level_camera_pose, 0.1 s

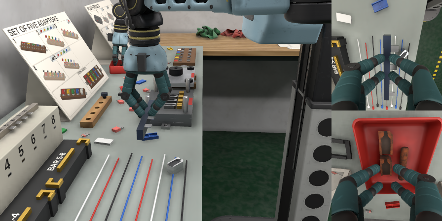R -209 358 1411, -10 100 -1, 4 0 -100, 21, tips 19 -19 131, 19 18 131, -19 16 130, -19 -16 130. L -42 257 627, 0 100 0, 99 0 -11, 5, tips 19 11 130, 19 -10 130, -19 -10 130, -19 11 130. Base. Camera 392, -1 39 92, 100 2 0
R448589603490600499504500400021t500500500i500500500m500500500r500500500 L489564407500600500599500489005t500500500i500500500m500500500r500500500 B500500500

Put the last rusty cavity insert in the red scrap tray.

R448584603490600499504500400023m500503501r500497501 L489564407500600500599500489000t500477488i499537473m501538470r501462470
